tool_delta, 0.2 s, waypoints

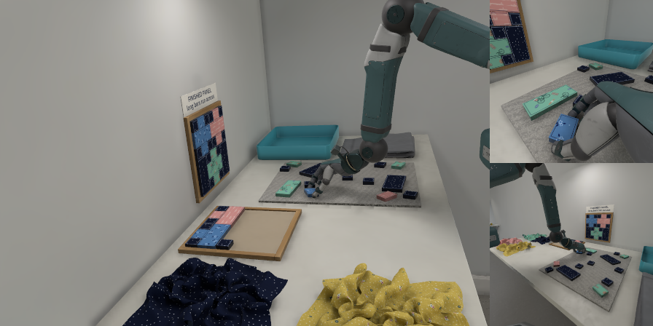R 160 495 1206, -67 74 -7, -11 0 99, 29, tips 15 16 125, 15 76 126, 6 44 72. Base. Camera 518, -3 30 95, 99 10 0

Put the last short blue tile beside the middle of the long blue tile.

R499500500495514505497t500502500i500499500m500500500 B500500500
